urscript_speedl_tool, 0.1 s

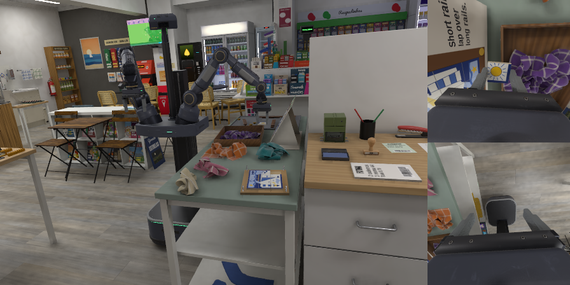R -468 270 1676, 0 100 0, -95 0 31, 110. L 279 442 1863, 0 100 0, -94 0 33, 49. Base. Camera 576, -2 28 96, 100 8 0

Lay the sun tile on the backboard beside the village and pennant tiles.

speedl(in_tool([-0.014, -0.002, -0.006, 0.00, 0.00, 0.00]), a=5) # right
rq_move(0) # right
speedl(in_tool([-0.010, 0.000, 0.000, 0.00, 0.00, 0.00]), a=5) # left
rq_move(156) # left
set_base([0.344, 0.006, 0.00])
